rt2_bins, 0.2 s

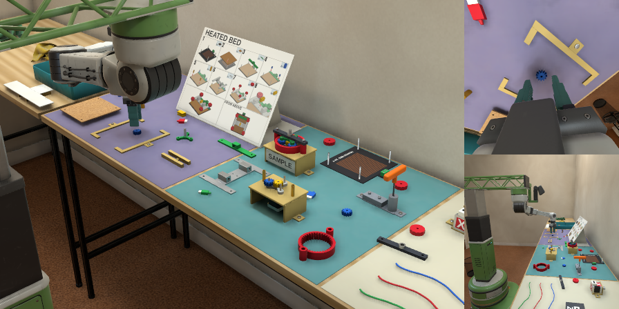R 605 524 52, 0 0 -100, -69 -72 0, 42. Base. Camera -407 -1126 934, 57 67 -47, 75 -66 -3

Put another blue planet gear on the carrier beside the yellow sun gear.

0 128 128 114 128 128 128 142 128 128 128
